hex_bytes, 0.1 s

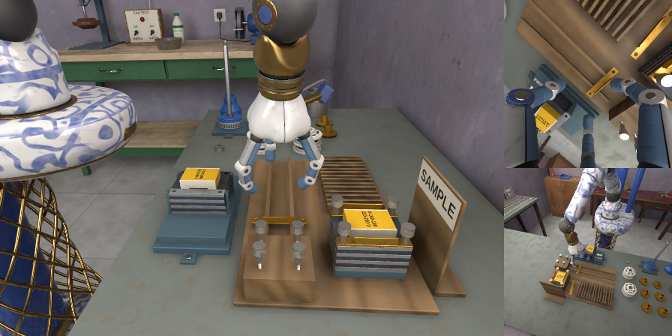R 29 257 466, -3 97 24, 11 24 -96, 76, tips 0 -46 147, 40 23 147, -40 23 147. Base. Camera 355, -2 47 88, 100 3 0

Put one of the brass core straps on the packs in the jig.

82381484581281C897751800800800800800800800800800800800800
